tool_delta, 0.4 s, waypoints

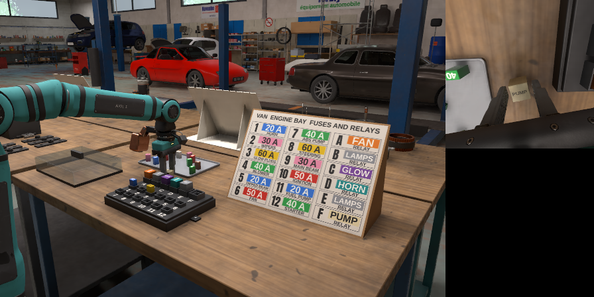R -200 447 1229, 0 100 0, -46 0 -89, 40. Base. Camera 483, 0 28 96, 100 1 0

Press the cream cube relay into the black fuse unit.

R500501501501501500461 B500500500
